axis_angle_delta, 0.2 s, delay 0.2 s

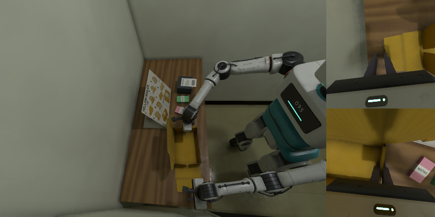R 596 -147 21, 13 -1 -99, -14 -99 -1, 9. L 642 240 27, 27 0 -96, -13 -99 -3, 24. Base. Camera 686 261 1061, 2 -51 -86, -98 15 -11

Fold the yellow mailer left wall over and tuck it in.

right position: -0.2 -0.4 -1.4; rotation: -0.83 0.54 -0.15 0.5; gripper: 0.4
left position: 0.5 0.2 -0.7; rotation: -0.12 0.99 0.00 0.5
